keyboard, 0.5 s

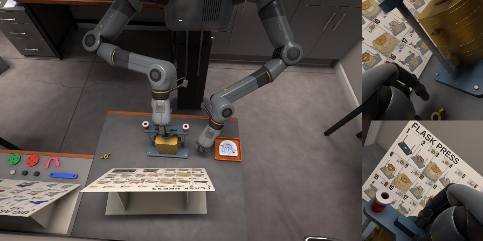R -60 722 388, 0 100 -2, -4 -2 -100, 8, tips 17 33 123, 24 58 124, 6 57 124, -14 43 56. L 98 880 376, 0 100 0, 55 0 84, 21, tips 17 -20 124, 26 -72 125, 6 -44 75, -13 -40 66. Base. Camera 926, 0 86 50, 100 0 0

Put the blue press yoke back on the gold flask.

R> f8 w1 x8 L> x1
